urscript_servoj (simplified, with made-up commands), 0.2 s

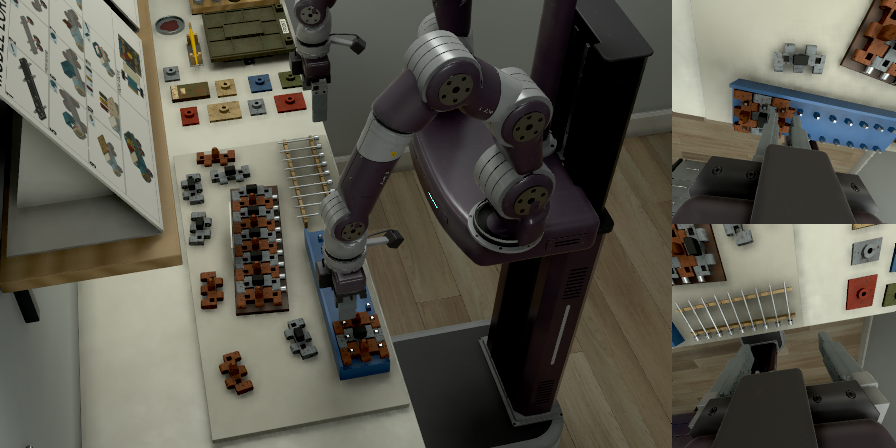R joints 17 2 17 132 0 28 -18, 302 -264 147, 0 0 -100, 0 -100 0, 94. L joints 9 10 29 117 1 25 -8, 351 234 98, -1 -1 -100, 2 -100 1, 18. Torso joints 722. Base. Camera 577 1196 1331, -15 -68 -72, -98 22 0
right: servoj([0.3040, 0.0419, 0.2981, 2.3026, 0.0028, 0.4946, -0.3066])
right: rq_move(0)
left: servoj([0.1571, 0.1698, 0.5097, 2.0349, 0.0100, 0.4383, -0.1453])
left: rq_move(206)
set_torso([0.722])
set_base([0.000, 0.000, 0.0000])

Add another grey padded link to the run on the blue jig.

right: servoj([0.3029, 0.0433, 0.2977, 2.3010, 0.0026, 0.4957, -0.3054])
left: servoj([0.1215, 0.3196, 0.4693, 1.8571, 0.0142, 0.5038, -0.0377])
set_base([0.000, 0.000, -0.0004])
